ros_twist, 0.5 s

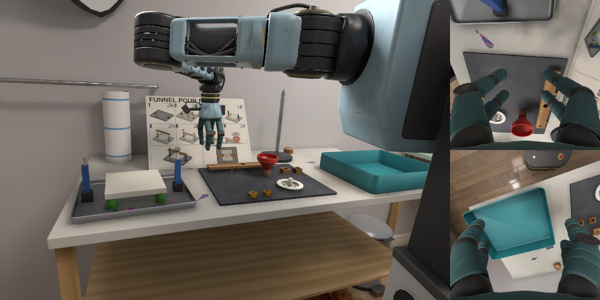R 442 -208 289, 0 0 -100, 0 100 0, 112, tips 19 -66 131, 19 66 131, -19 66 131, -19 -66 131. L 430 404 139, 1 -4 -100, 94 33 -1, 51, tips 18 34 131, 19 -34 131, -19 -33 131, -19 33 131. Base. Camera -390 389 338, 96 -4 -26, -3 -100 6

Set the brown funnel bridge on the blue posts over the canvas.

right_twist: {linear: {x: 0.000, y: -0.001, z: 0.000}, angular: {x: 0.00, y: 0.00, z: 0.00}}
right_gripper: {position: 0.112}
right_thumb: {thumb_x: 0.000, thumb_y: 0.000, thumb_z: 0.000}
right_index: {index_x: 0.000, index_y: 0.000, index_z: 0.000}
right_middle: {middle_x: 0.000, middle_y: 0.000, middle_z: 0.000}
right_ring: {ring_x: 0.000, ring_y: 0.000, ring_z: 0.000}
left_twist: {linear: {x: 0.160, y: -0.153, z: -0.081}, angular: {x: 0.05, y: 0.02, z: -0.06}}
left_gripper: {position: 0.051}
left_thumb: {thumb_x: 0.000, thumb_y: 0.000, thumb_z: 0.000}
left_index: {index_x: 0.000, index_y: 0.000, index_z: 0.000}
left_middle: {middle_x: 0.000, middle_y: 0.000, middle_z: 0.000}
left_ring: {ring_x: 0.000, ring_y: 0.000, ring_z: 0.000}
cmd_vel: {linear: {x: 0.000, y: 0.000}, angular: {z: 0.000}}
